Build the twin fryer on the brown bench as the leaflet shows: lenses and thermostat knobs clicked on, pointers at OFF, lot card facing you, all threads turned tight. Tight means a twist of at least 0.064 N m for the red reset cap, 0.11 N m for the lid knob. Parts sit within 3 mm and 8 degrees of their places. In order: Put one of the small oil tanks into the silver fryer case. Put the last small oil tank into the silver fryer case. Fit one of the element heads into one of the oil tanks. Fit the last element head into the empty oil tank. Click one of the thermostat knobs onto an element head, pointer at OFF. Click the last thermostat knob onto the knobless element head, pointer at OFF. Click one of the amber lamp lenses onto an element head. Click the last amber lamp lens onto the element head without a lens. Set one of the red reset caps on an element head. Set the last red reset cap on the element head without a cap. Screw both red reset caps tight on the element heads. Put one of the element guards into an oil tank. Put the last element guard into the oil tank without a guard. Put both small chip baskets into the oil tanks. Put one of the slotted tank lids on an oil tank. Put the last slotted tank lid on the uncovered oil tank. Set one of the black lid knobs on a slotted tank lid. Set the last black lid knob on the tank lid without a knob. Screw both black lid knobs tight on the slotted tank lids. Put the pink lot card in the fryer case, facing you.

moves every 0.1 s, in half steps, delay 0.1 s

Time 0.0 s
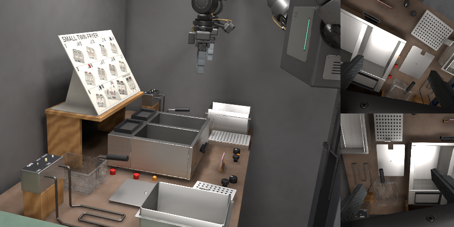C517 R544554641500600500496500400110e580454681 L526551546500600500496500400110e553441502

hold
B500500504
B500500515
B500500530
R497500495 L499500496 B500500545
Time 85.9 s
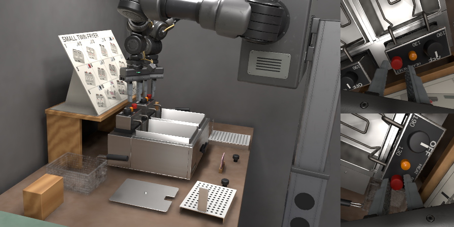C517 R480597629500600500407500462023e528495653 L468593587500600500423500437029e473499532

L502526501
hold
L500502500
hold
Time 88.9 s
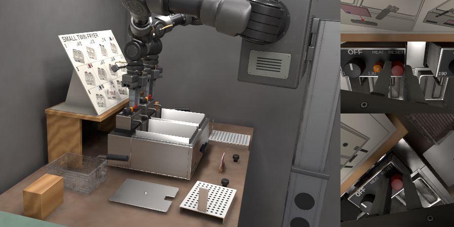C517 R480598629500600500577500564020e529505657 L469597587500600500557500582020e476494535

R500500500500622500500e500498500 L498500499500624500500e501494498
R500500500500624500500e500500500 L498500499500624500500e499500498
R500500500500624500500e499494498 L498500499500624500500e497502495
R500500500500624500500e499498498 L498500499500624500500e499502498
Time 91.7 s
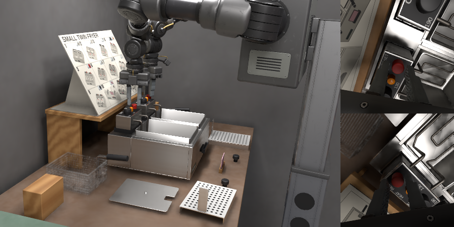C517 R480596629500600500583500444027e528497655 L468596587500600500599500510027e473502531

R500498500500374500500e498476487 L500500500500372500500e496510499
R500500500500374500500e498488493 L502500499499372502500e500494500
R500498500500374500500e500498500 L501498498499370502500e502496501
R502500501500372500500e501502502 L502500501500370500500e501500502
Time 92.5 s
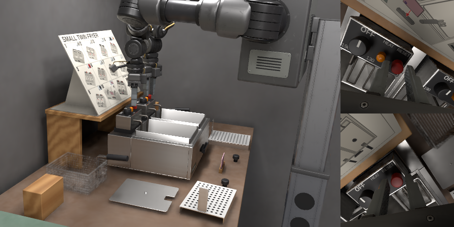C517 R480595629500600500554500584027e527493652 L468596587500600500484500599027e472503531

R502498501500372500500e500498500 L502498501500370500500e500498500
R500498500500374500500e499504502 L502500501500370500500e500502500
R500500500500374500500e501504504 L501500498500370500500e501500498
R500502500500374500500e500502500 L500500500501370498500e500500500
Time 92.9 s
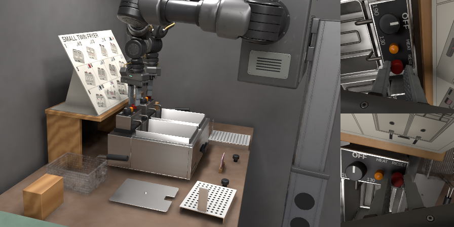C517 R480595629500600500464500593023e528493653 L468596587500600500409500543023e472503531

R502500501500374500500e500500500 L500500500500370500500e500500500
R500500500500380500500e500498500 L500500500500376500500e502498501
R500506500500402500500 L500506500500400500500
R501514498500430500500e499514502 L500512500500430500500
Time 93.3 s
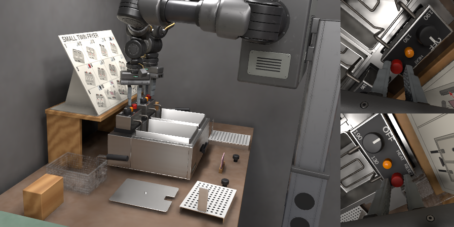C517 R481596629500600500407500537023e528493653 L468596587500600500408500461023e472503531

R500512500500464500500e500520506 L501512498500464500500
R500508500500486500500 L500504500500486500500
R499500502
hold
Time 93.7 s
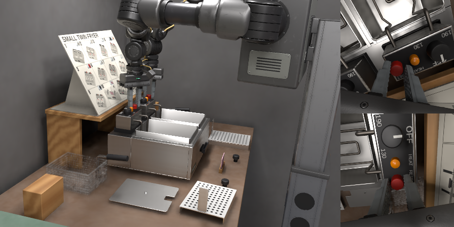C517 R480598629500600500401500515023e528496653 L468598587500600500420500440023e472505531

hold
hold
R500498500500500500494 L500500500500500500494
hold
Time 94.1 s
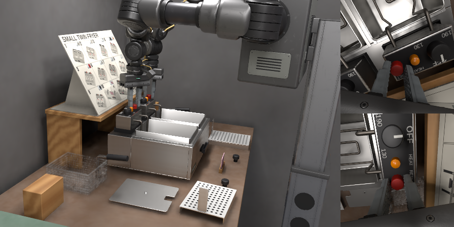C517 R481598629500600500401500515023e528496653 L468598587500600500420500440023e472505531

R500500500
R500500500500500500495
R500500500500506500500 L499500498500506500495
R500500500500534500500 L499500498500532500495
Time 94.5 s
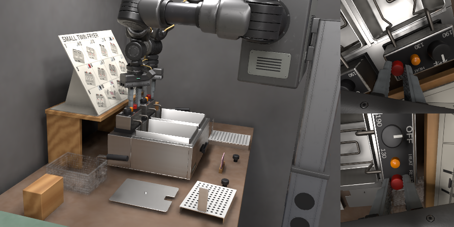C517 R481598629500600500401500515020e528496653 L468598587500600500419500441020e472505531

R500500500500568500500 L499500498500564500500e501480502
R500500500500602500500 L499500498500596500500
R500500500500620500500 L499500498500614500500
R500500500500628500500 L499500498499622502500e507468511
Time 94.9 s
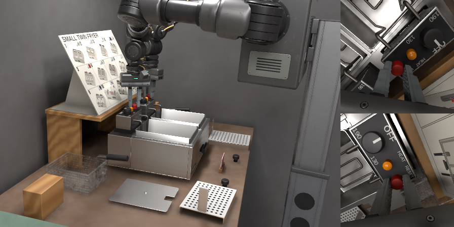C517 R481598629500600500427500568020e528500655 L468598587501600500400501492020e473502532

R500500500500630500500 L499500498499624502500
R500500500500630500500 L499500498499624502500
R500500500500632500500e501514502 L499500498499624502500e514468517
R498500499500632500500e500500500 L499500498499624502500e509478511
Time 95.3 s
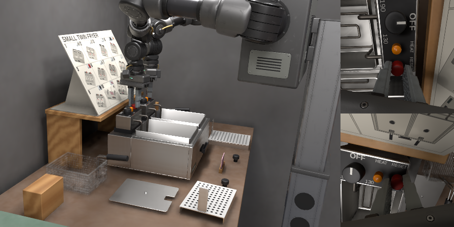C517 R481598629500600500494500600020e529505657 L469598587501600500420500560020e474497534

R498500499500632500500e499496498 L498500499500624500500e505492506
R498500499500630500500e501498498 L498500499500624500500
R498500499500632500500e502504501 L498500499500626500500e501498502
R498500499500632500500e498498499 L498500499501624502500e500502500
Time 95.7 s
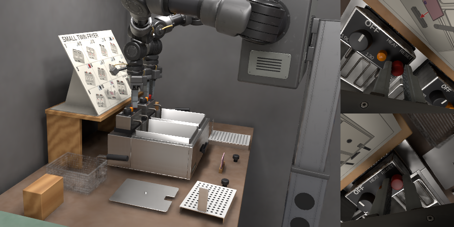C517 R480598629500600500580500560020e529505657 L469598587501600500500500600020e476494536

R500500500500630500500e500500500 L498500499502622501500e497502495
R498500499500630500500e499498498 L498500499502622501500e500500500
R498500499500630500500e499500498 L498500499500624500500e500502500
R498500499500630500500e500504500 L498500499500624500500
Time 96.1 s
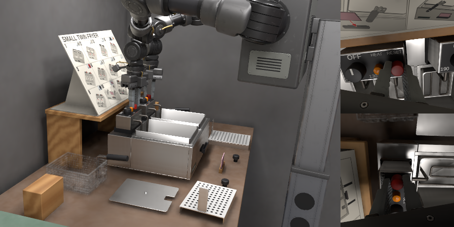C517 R480598629500600500597500478020e529505657 L469598587500600500573500568020e475494535

R498500499500632500500e500500500 L498500499502624501500e500498500
R499500498500632500500e500502500 L498500499502624501500e498504499
R499500498500632500500e498498499 L498500499502624501500
R499500498500632500500e500500500 L498500499500624500500e500500500
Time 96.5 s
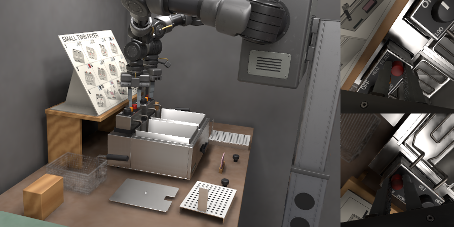C517 R480598629500600500544500410020e529505657 L468598587500600500600500492020e476494535

R501500498500628500500e500502500 L498500499500622500500e500502500
R501500498500616500500 L498500499500624500500e499504498
R501500498500596500500 L498500499502622501500e500500500
R501500498500560500500 L500500500502610501500
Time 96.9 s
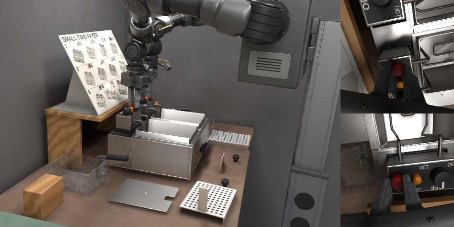C517 R480598629500600500476500403020e529506657 L468598587500600500570500428020e476494535

L500500500500592500500
R498500499500506500500 L500500500500558500500
hold
hold
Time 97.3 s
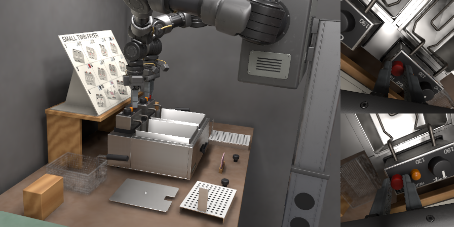C517 R480598629500600500458500409020e529508657 L468598587500600500523500403020e477492536

hold
R500500500500500500510 L498500499500500500510
R500500500500500500503 L498500499500500500503
R500496500500490500500 L500496500500490500500
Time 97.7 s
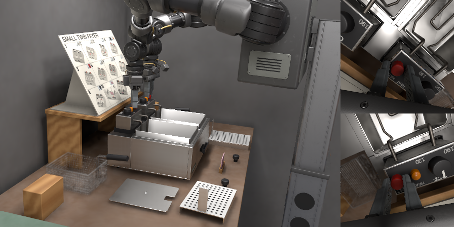C517 R480598629500600500458500409027e529508657 L468598587501600500523500403030e477492537

R501486498500472500500 L499488496499470502500
R501482498500442500500 L501486498500440500504
R500488500500408500504e499468498 L501490498500406500500
R502496501500384500500e497466491 L502498501500382500500
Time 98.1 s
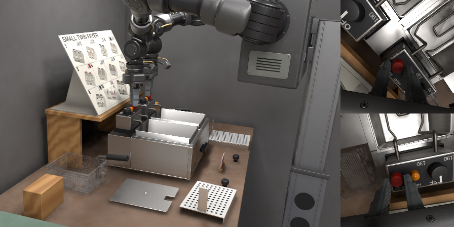C517 R480596629500600500483500401023e529505657 L468596587500600500548500412025e476492535

R500498500500374500500 L500500500500372500500
R500500500500374500500 L500500500500370500500
R500500500500374500500e495472488 L500500500500370500500
R501498498500374500500 L500500500498370499500
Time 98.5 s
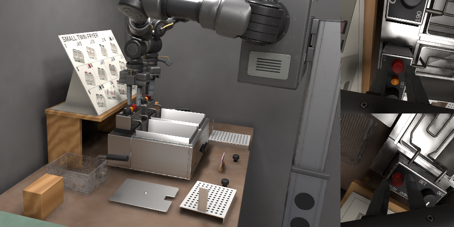C517 R480596629500600500561500421027e529500656 L468596587500600500598500478027e474498532

R501498498500372500500 L501500498500370500500
R500500500500374500500 L502502499500372500500e497516495
R500500500500374500500e498482491 L500500500500372500500
R500498500500374500500e501496498 L500500500498372499500e499502504
